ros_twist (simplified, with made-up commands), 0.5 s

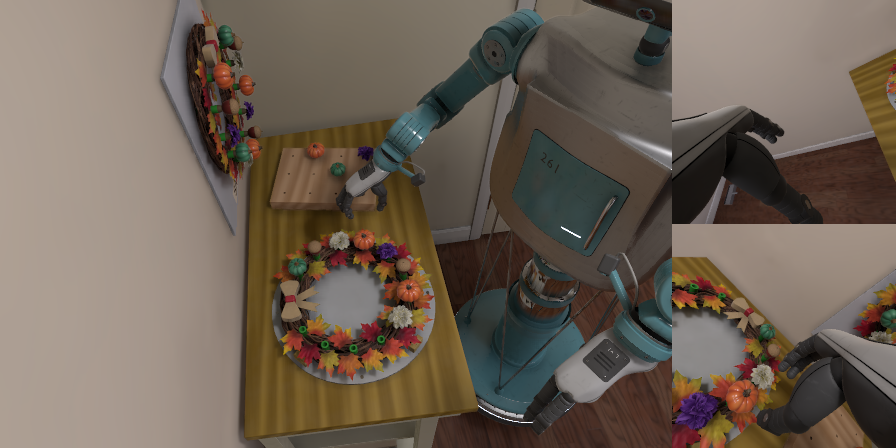R 369 -307 181, 0 1 -100, 91 -41 0, 56, tips 15 12 124, 21 82 126, 4 83 125. L 421 250 357, 0 0 -100, -100 0 0, 96, tips 15 12 123, 21 -106 124, 4 -106 125. Base. Camera 743 291 1046, -27 -55 -79, -83 55 -10

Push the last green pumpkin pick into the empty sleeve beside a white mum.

right_twist: {linear: {x: -0.070, y: -0.226, z: -0.033}, angular: {x: 0.00, y: -0.01, z: -0.46}}
right_gripper: {position: 0.055}
right_thumb: {thumb_x: 0.000, thumb_y: 0.000, thumb_z: 0.000}
right_index: {index_x: 0.000, index_y: 0.000, index_z: 0.000}
right_middle: {middle_x: 0.000, middle_y: 0.000, middle_z: 0.000}
left_twist: {linear: {x: 0.000, y: 0.000, z: 0.000}, angular: {x: 0.00, y: 0.00, z: 0.00}}
left_gripper: {position: 0.096}
left_thumb: {thumb_x: 0.000, thumb_y: 0.000, thumb_z: 0.000}
left_index: {index_x: 0.000, index_y: 0.000, index_z: 0.000}
left_middle: {middle_x: 0.000, middle_y: 0.000, middle_z: 0.000}
cmd_vel: {linear: {x: 0.000, y: 0.000}, angular: {z: 0.000}}
